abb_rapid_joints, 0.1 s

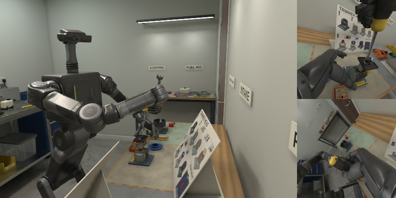R joints 73 0 -59 60 117 -87 32, 382 152 1167, -92 24 -29, 35 83 -42, 24, tips 15 26 125, 22 66 125, 4 65 125, -12 63 121, -28 62 109. L joints -11 53 -18 132 29 -31 86, 368 147 982, 21 -82 -53, -97 -24 0, 96, tips 15 12 123, 24 -105 124, 6 -106 125, -10 -40 66, -22 -39 60. Torso joints 383. Base. Camera 928 -793 1420, -48 85 -20, 87 49 -3
T_ROB_R: MoveAbsJ [73.4,0.4,-59.1,60.2,117.4,-86.5,31.8], vmax, fine, tool0;
T_ROB_R: g_MoveTo 23.9;
T_ROB_R: Set_thumb [15.2,26.3,124.6];
T_ROB_R: Set_index [22.3,65.6,125.4];
T_ROB_R: Set_middle [4.4,64.7,125.4];
T_ROB_R: Set_ring [-12.2,62.8,121.2];
T_ROB_R: Set_little [-27.7,61.6,109.5];
T_ROB_L: MoveAbsJ [-10.6,53.2,-18.1,132.2,28.8,-31.0,85.8], vmax, fine, tool0;
T_ROB_L: g_MoveTo 96.0;
T_ROB_L: Set_thumb [15.0,12.2,123.0];
T_ROB_L: Set_index [23.8,-105.4,124.4];
T_ROB_L: Set_middle [6.2,-106.5,125.4];
T_ROB_L: Set_ring [-10.1,-40.3,65.7];
T_ROB_L: Set_little [-21.8,-38.7,59.6];
Set_torso [382.8];
Set_base [0.0,0.0,0.0];

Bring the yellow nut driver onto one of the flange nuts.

T_ROB_R: MoveAbsJ [70.8,7.3,-58.3,73.2,113.3,-77.2,38.3], vmax, fine, tool0;
T_ROB_R: g_MoveTo 8.8;
T_ROB_R: Set_thumb [19.6,65.4,107.6];
T_ROB_R: Set_index [19.8,43.4,116.8];
T_ROB_R: Set_middle [4.2,52.4,119.8];
T_ROB_R: Set_ring [-12.0,59.1,120.2];
T_ROB_R: Set_little [-27.6,61.5,109.5];
T_ROB_L: MoveAbsJ [-10.5,53.1,-18.2,132.3,28.7,-31.2,85.8], vmax, fine, tool0;
T_ROB_L: Set_thumb [14.8,12.4,122.6];
T_ROB_L: Set_index [24.2,-105.9,124.3];
T_ROB_L: Set_middle [6.3,-106.7,125.3];
T_ROB_L: Set_ring [-10.2,-40.4,65.3];
T_ROB_L: Set_little [-21.5,-38.7,59.7];
Set_base [0.0,-0.1,0.0];
